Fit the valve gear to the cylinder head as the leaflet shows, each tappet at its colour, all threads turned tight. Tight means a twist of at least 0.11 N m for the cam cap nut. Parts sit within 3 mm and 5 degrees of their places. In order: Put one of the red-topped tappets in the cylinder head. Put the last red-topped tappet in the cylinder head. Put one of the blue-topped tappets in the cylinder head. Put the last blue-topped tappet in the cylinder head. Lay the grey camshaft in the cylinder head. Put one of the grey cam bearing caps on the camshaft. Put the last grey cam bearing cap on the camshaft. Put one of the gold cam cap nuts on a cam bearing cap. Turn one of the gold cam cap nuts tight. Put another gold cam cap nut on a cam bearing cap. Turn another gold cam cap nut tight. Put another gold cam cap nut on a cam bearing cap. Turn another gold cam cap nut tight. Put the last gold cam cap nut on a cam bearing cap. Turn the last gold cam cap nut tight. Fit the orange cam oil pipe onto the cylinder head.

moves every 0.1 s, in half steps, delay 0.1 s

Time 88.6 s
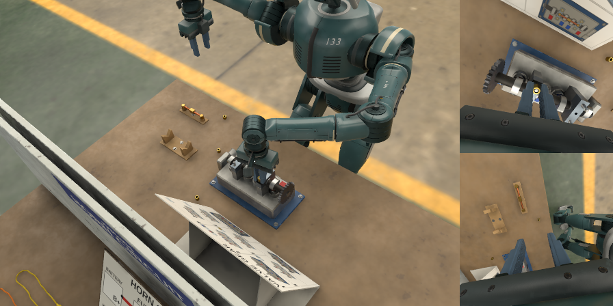C548 R440709548500600500567500574041e436684617 L481753441500600500420500559012e556698438

L500502500500564500500
L500500500500524500500
hold
L500498500500492500500
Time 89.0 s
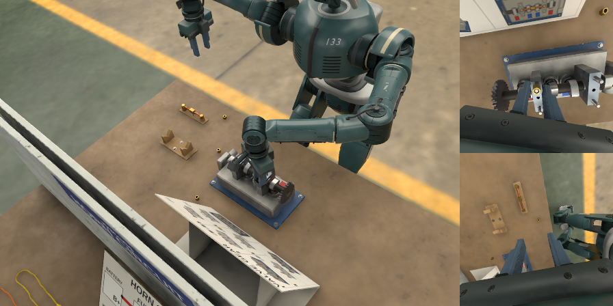C548 R440709548500600500567500574041e436685617 L481753441500600500457500590022e556699438

L500500500500454500500
L500500500500414500500e501488502
L500500500501396502500
L500500500501392502500
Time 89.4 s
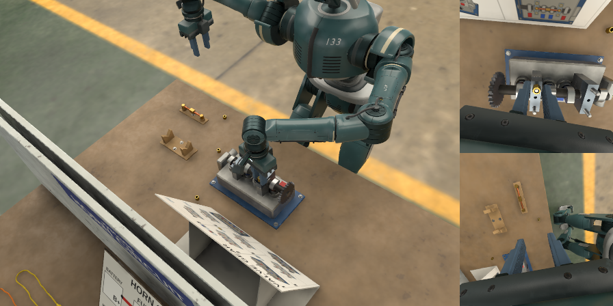C548 R440709548500600500567500574041e436684617 L481753441500600500430500572022e556698438

L500500500503392500500
L500500500503392500500
L500500500503394500500
L500500500501392502500
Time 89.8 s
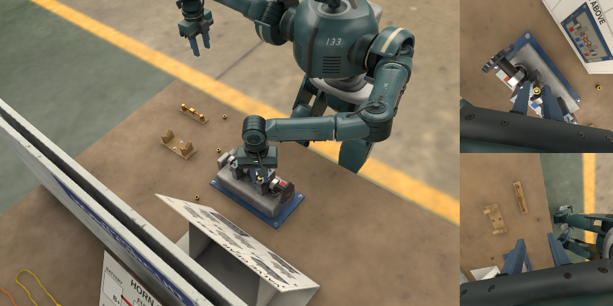C548 R440709548500600500567500574041e436684617 L481753441500600500400500500022e557697438

L500500500500390500500
L500500500502392499500e500488503
L500500500503394500500
L500500500501392502500
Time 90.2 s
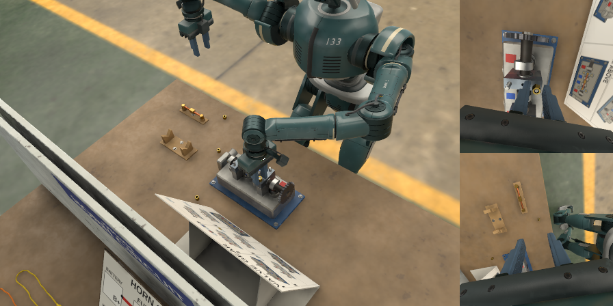C548 R440709548500600500567500574041e436684617 L481753441500600500431500428022e556696438

L500500500501392502500
L500500500503392500500
L500500500503392500500
L500500500503392500500
